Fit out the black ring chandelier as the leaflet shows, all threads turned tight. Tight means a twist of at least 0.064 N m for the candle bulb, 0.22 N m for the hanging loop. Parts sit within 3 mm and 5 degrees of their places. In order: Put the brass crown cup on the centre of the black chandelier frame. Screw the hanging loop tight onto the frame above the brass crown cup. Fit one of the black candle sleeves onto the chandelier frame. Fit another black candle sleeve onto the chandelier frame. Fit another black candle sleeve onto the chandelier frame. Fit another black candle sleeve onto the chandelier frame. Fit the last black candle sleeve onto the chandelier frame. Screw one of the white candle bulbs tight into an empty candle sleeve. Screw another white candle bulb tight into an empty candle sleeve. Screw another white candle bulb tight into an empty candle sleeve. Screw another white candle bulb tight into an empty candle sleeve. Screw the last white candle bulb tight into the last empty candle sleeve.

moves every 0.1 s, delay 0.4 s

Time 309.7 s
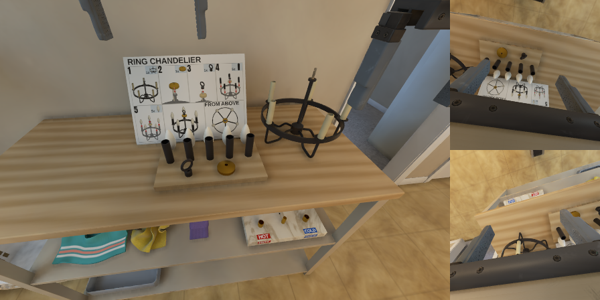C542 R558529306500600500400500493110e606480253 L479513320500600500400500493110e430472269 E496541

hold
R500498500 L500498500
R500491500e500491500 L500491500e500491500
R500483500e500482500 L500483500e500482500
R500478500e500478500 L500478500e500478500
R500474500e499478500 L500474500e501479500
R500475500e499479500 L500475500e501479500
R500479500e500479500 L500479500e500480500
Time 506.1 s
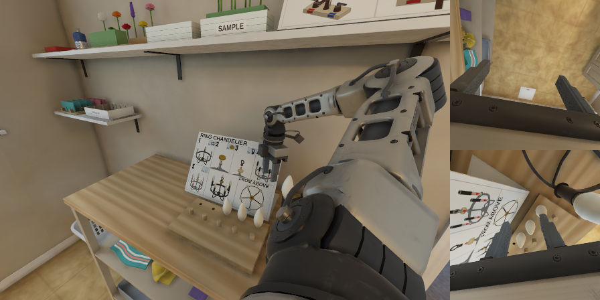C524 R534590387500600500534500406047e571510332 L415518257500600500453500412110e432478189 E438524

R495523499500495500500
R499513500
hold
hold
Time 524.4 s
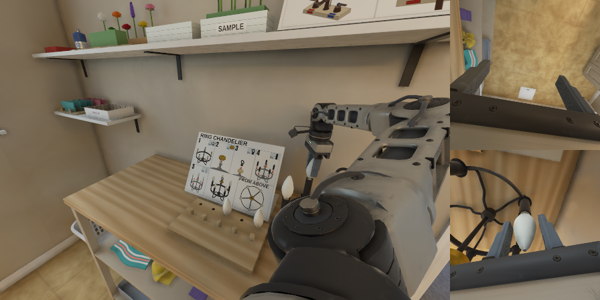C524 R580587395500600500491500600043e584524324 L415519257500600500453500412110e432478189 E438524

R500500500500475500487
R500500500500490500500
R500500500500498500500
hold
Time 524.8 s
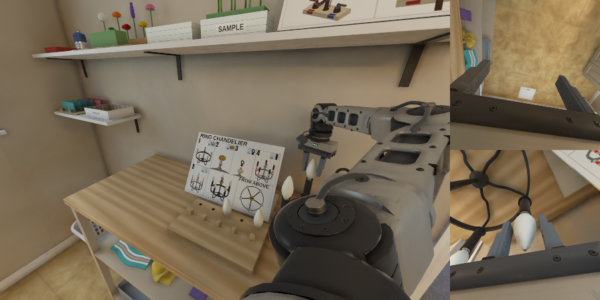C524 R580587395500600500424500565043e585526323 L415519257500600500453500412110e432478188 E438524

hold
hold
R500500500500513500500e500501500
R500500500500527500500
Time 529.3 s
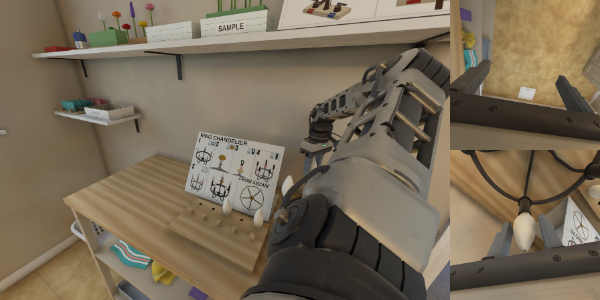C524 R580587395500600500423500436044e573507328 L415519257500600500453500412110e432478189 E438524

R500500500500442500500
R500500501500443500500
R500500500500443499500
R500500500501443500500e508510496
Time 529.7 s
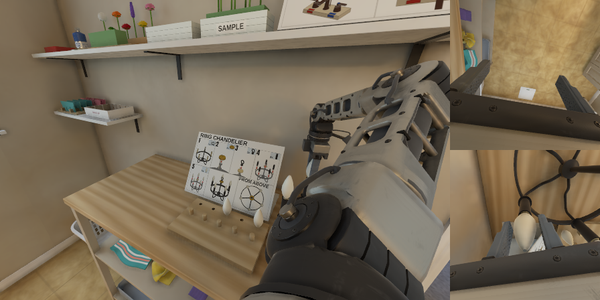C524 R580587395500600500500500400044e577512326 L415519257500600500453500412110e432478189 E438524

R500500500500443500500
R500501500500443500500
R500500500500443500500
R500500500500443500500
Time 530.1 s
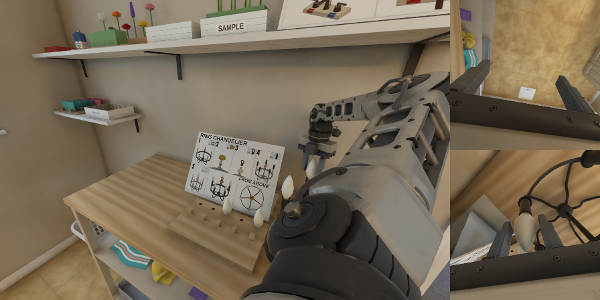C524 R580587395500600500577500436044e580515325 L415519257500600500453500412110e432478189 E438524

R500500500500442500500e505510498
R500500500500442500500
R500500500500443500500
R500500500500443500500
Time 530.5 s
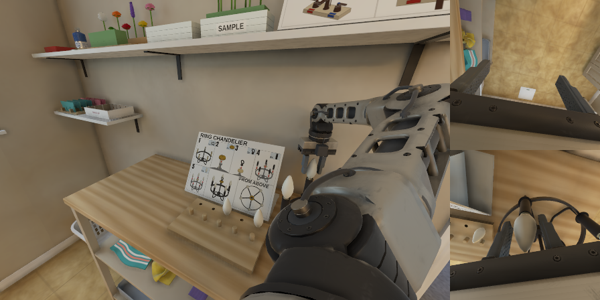C524 R580587395500600500598500518044e582519324 L415519257500600500453500412110e432478189 E438524

R499500500500443500500
R500500500500443500500
R500500500500442500500e503508499
R500500500500442500500
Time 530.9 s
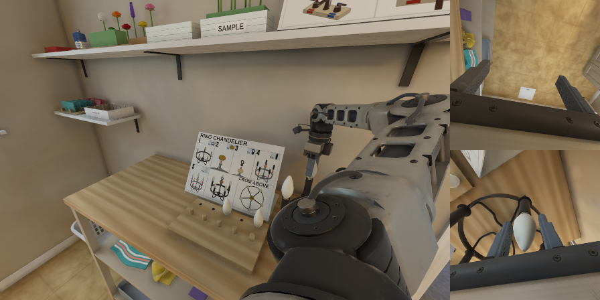C524 R580587395500600500549500587044e583522324 L415519257500600500453500412110e432478189 E438524

R500501500500443500500
R500500500500443500500
R500500500500445500500e502507499
R500500500500454500500
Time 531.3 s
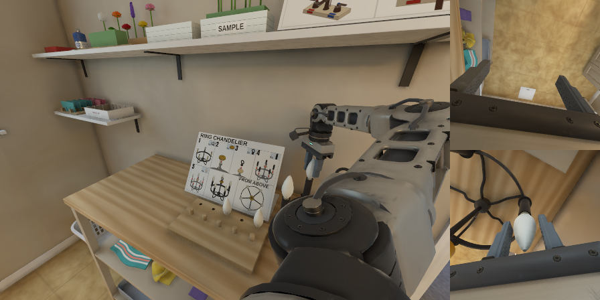C524 R580587395500600500464500593044e584525324 L415519257500600500453500412110e432478189 E438524

R500500500500465500487
R500500500500481500500
R500500500500494500500
hold
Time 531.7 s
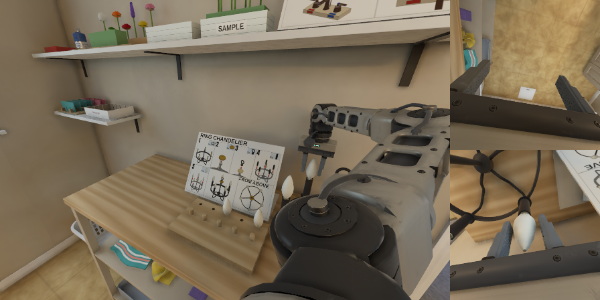C524 R580587395500600500408500539044e585527323 L415519257500600500453500412110e432478189 E438524

R500500500500500500497
hold
hold
R500500500500514500497
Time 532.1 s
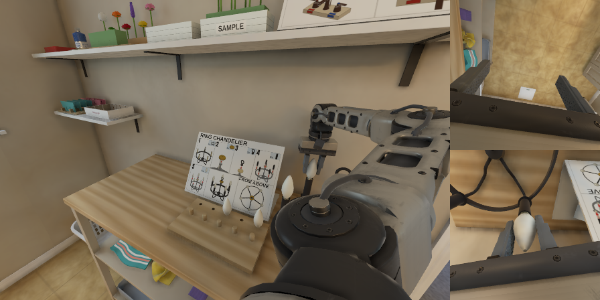C524 R580587395500600500402500522033e585527323 L415519257500600500453500412110e432478189 E438524

R500500500500529500497
R500500500500543500500
R500500500500553500500e500499500
R500500500500557500500
R500500500500557500500
R500500500500557500500
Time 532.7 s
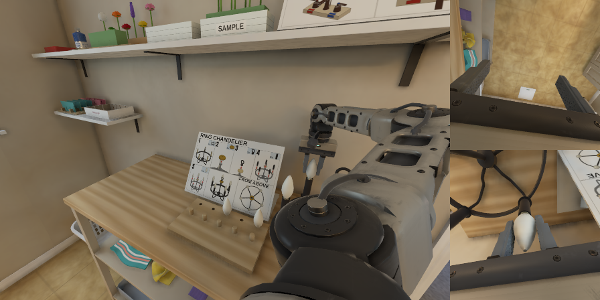C524 R580587395500600500419500558033e585526323 L415519257500600500453500412110e432478189 E438524

R500500500500558500500
R500500500500558500500
R500500500500558500500e498496502
R500500500500558500500
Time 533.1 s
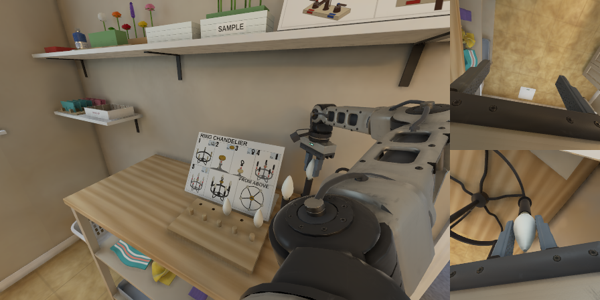C524 R580588395500600500493500600033e584524324 L415519257500600500453500412110e432478189 E438524

R500500500500558500500
R500500500500558500500
R500500500500558500500e498496501
R500500500500557500500
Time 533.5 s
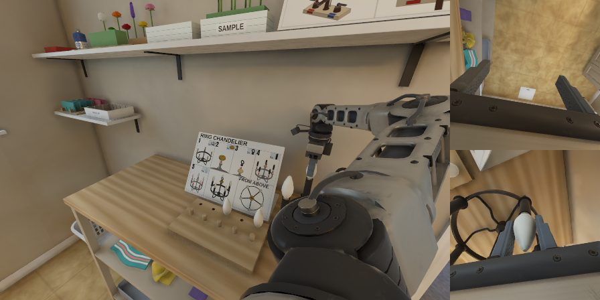C524 R580588395500600500573500569033e583521324 L415519257500600500453500412110e432478189 E438524

R500500500500557500497
R500500500500558500500
R500501500500558500497
R500501500500558500497
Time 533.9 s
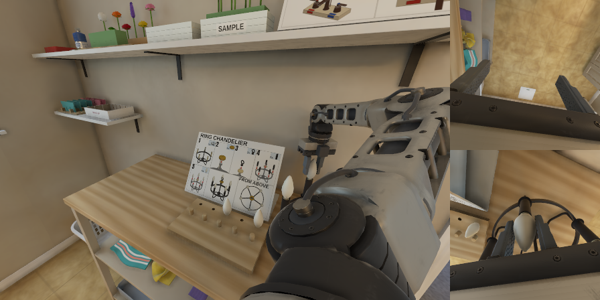C524 R580588395500600500599500487033e582518324 L415519257500600500453500412110e432478189 E438524

R500501500500558500500e496495502
R500501500500558500500
R500501500500557500497
R500501500500557500500
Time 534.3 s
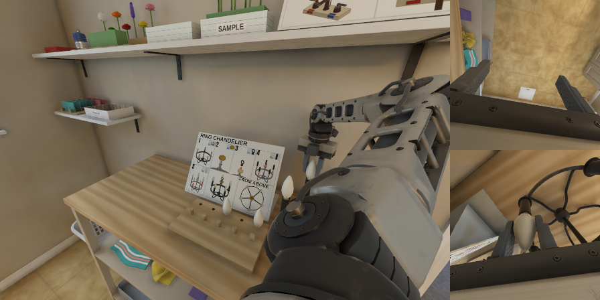C524 R580588395500600500553500415033e579514326 L415519257500600500453500412110e432478189 E438524

R500501500500556500500
R500500500500543500505
R500500500500528500500
R501500500500522500500
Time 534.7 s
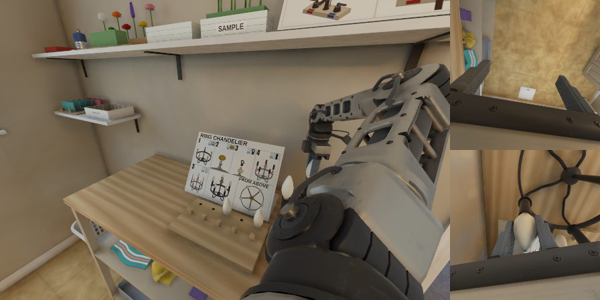C524 R580588395500600500468500405034e576511327 L415519257500600500453500412110e432478189 E438524

R501500500500520500500e499499500
R500500500500513500506
R500500500500505501505
hold
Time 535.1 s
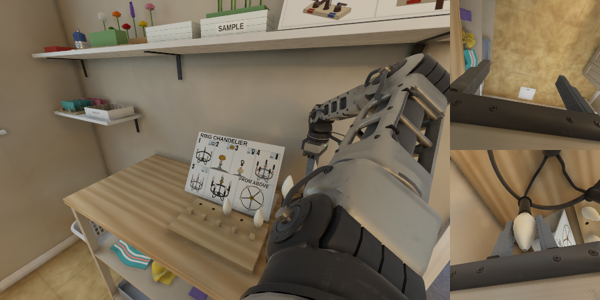C524 R580588395500600500427500432034e573508328 L415519257500600500453500412110e432478189 E438524

R500500500500501500500
hold
hold
R500500500500500500513
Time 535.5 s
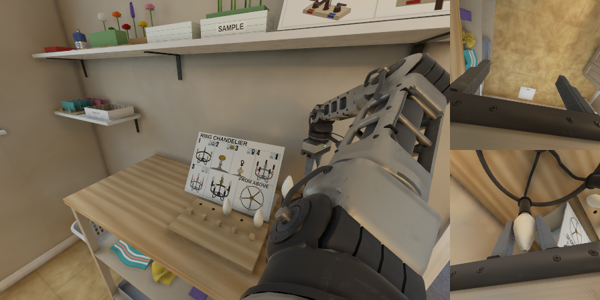C524 R580588395500600500419500441033e574508328 L415519257500600500453500412110e432478189 E438524

hold
hold
hold
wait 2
R500491500500492500500
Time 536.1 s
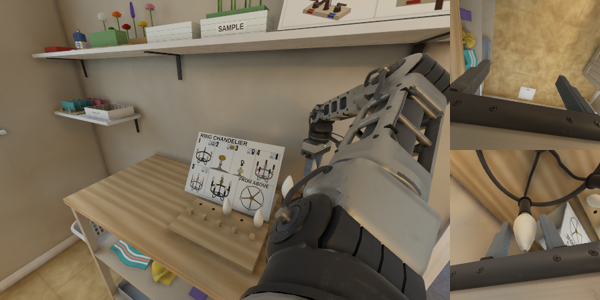C524 R580588395500600500419500441046e574508328 L415519257500600500453500412110e432478189 E438524

R500480500500482500500
R500468500500472500500
R500461500501465500500
R499461500500464500500
R497466499500466500500
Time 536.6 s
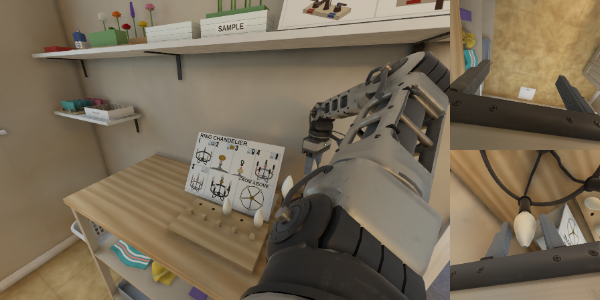C524 R580584395500600500428500431046e574507327 L415519257500600500453500412110e432478188 E438524

R490480499500470500500
R482495499500474500500e503501497
R470510499500476500500
R460521499500476500500
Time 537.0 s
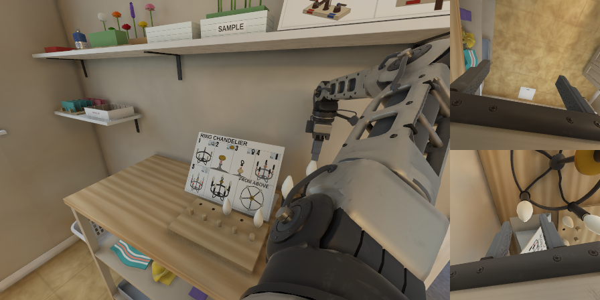C524 R580567395500600500473500404046e575504324 L415519257500600500453500412110e432478189 E438524

R452528498500474500500
R448531497500472500500
R446532496500471500500
R446532497500471500500
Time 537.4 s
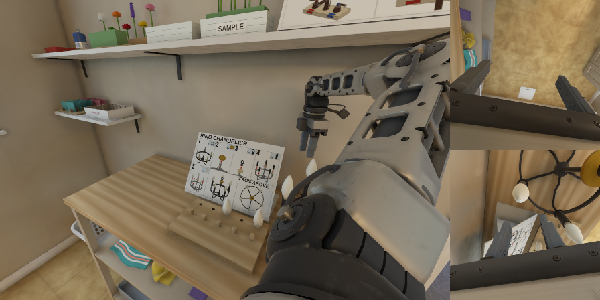C524 R567570395500600500512500401046e575504323 L415519257500600500453500412110e432478189 E438524

R446531497500471500500
R446531497500470500500e489524522
R447532497500470501500e487530524
R447531497500471501500
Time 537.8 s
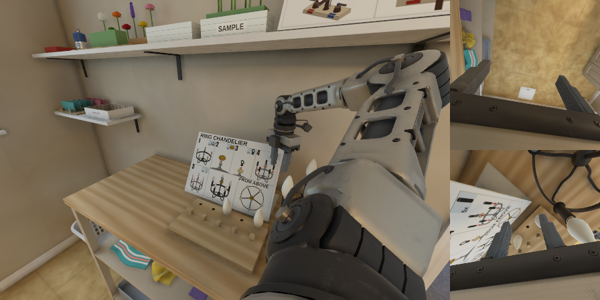C524 R543584393500600500554500416046e572509330 L415519257500600500453500412110e432478189 E438524

R450529497501473500500
R455526498501476500500
R466520498500482500500
R478513499500488500500
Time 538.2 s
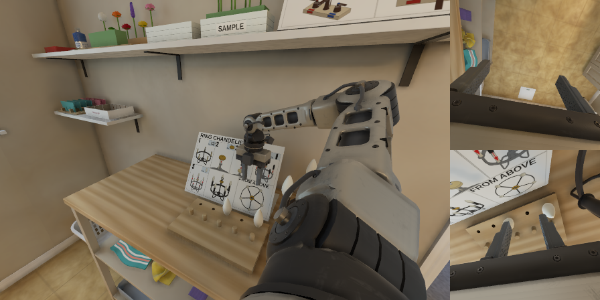C524 R520598392500600500586500449046e565521340 L415519257500600500453500412110e432478189 E438524

R489506500500494501500
hold
R500500500
hold
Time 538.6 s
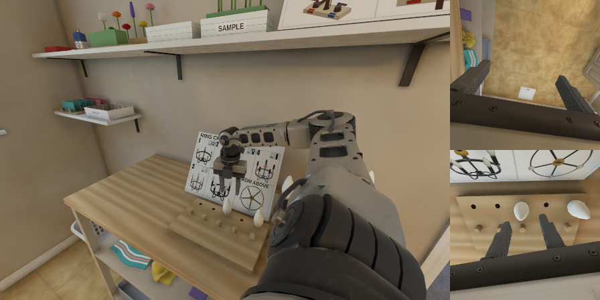C524 R504607391501600500597500476046e559535347 L415519257500600500453500412110e432478188 E438524

hold
hold
Re498496500
hold
Re498491500
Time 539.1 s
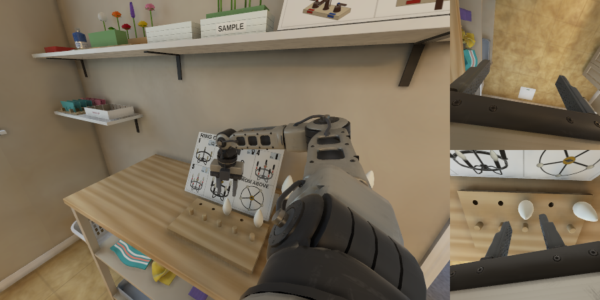C524 R503608391499600500597501477046e558536347 L415519257500600500453500412110e432478189 E438524

Re496489501
Re497489500
Re495489501
Re493485501
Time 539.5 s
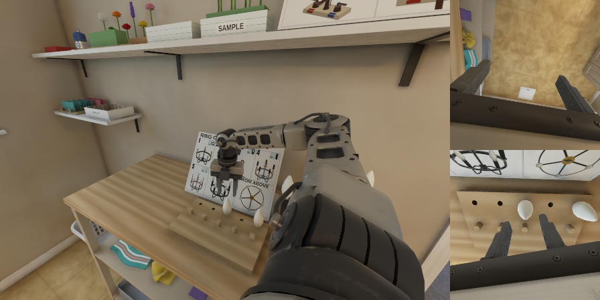C524 R503608391499600500597501477046e558533347 L415519257500600500453500412110e432478189 E438524

Re492481500
Re490480500
Re488480500
hold
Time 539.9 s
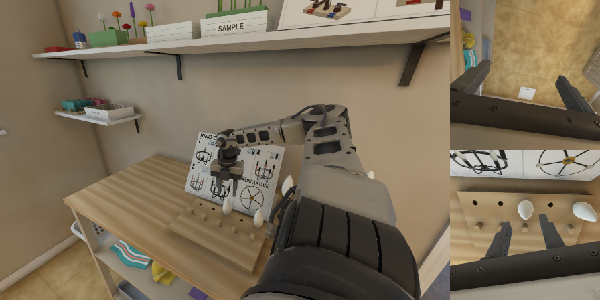C524 R503608391500600500597500477046e556528347 L415519257500600500453500412110e432478189 E438524

hold
hold
R501510500
R502520499500500499500
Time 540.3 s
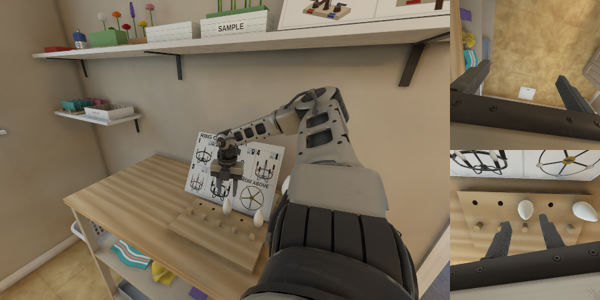C524 R503608391500600500597500477046e551520348 L415519257500600500453500412110e432478189 E438524

R501526499
R500527500
R500527500e498519504
R500525500
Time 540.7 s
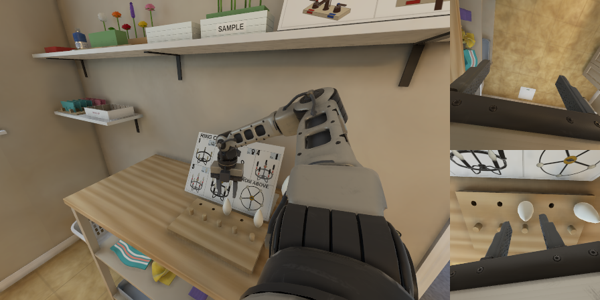C524 R504612391500600500597500477046e551523348 L415519257500600500453500412110e432478189 E438524

R500520501
R500514501
hold
R500501500
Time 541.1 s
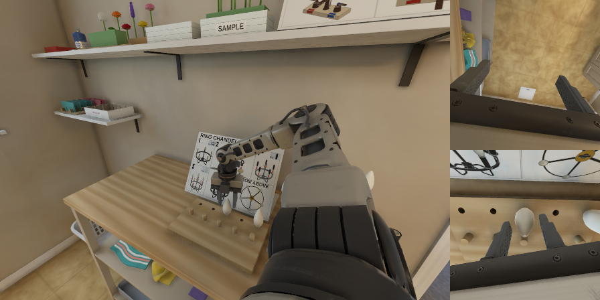C524 R504624390500600500597500477046e550531350 L415519257500600500453500412110e432478189 E438524

R500500500
R500500500500500500484
R500500500
hold
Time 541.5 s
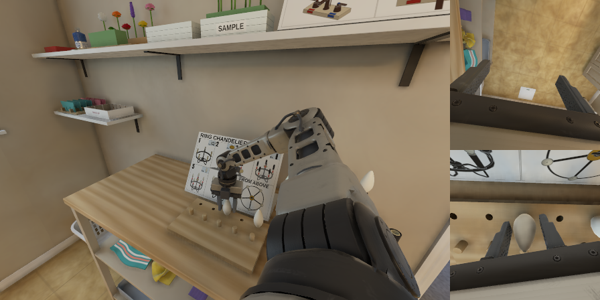C524 R504627391500600500597500477046e549532351 L415519257500600500453500412110e432478189 E438524

hold
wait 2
R500491500
R500480500
R499469500e508485495
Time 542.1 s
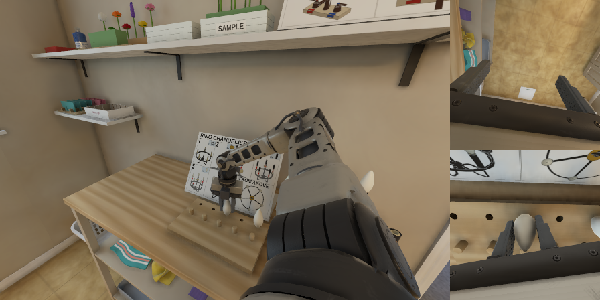C524 R504627391500600500597500477033e549532351 L415519257500600500453500412110e432478189 E438524

R500461499e502472495
R498454496e501463492
R496451490
R492451484
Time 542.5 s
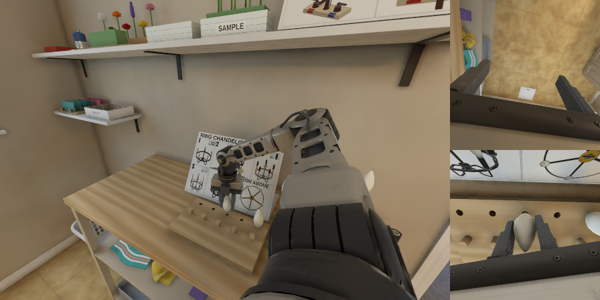C524 R503619391500600500597500477033e552530349 L415519257500600500453500412110e432478189 E438524

R489454480
R489460480
R491466482
R493475486
